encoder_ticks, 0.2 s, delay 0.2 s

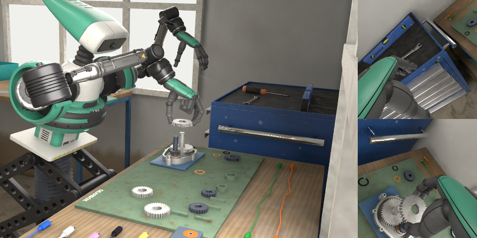R joints 125 47 -85 117 82 -74 48, 517 -56 137, -1 0 -100, 90 44 -1, 55, tips 15 10 124, 24 80 125, 6 81 125, -11 42 56, -22 42 51. L joints 57 94 15 125 103 -102 37, 380 330 266, 0 0 -100, -100 0 0, 96, tips 15 12 123, 21 -106 124, 4 -106 125, -13 -107 122, -28 -104 102. Torso joints 119. Base. Camera 962 -1169 422, -37 90 -23, 92 39 5
3469,2579,1079,3377,2984,1204,2591,55,15,10,124,24,80,125,6,81,125,-11,42,56,-22,42,51,2694,3113,2219,3469,3220,887,2465,96,15,12,123,21,-106,124,4,-106,125,-13,-107,122,-28,-104,102,119,0,0,2048

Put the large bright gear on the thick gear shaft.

3439,2560,1058,3397,2931,1221,2640,40,18,34,120,23,67,123,6,68,122,-11,43,56,-21,41,52,2695,3110,2219,3469,3219,885,2465,96,15,12,123,21,-106,124,4,-106,125,-13,-107,122,-28,-104,102,119,0,0,2048
